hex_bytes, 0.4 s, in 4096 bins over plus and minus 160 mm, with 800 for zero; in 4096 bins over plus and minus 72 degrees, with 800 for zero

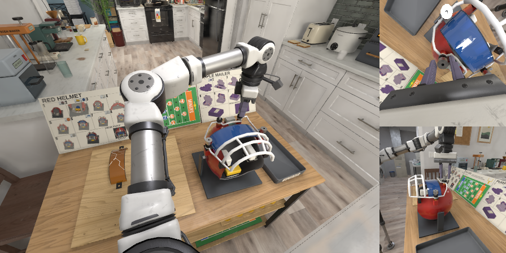R 205 382 501, -1 100 0, -21 0 -98, 32. Base. Head -25 43. Camera 704, 0 68 73, 100 0 0

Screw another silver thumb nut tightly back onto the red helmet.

7FE7FE8057F6806263B63800800800800800
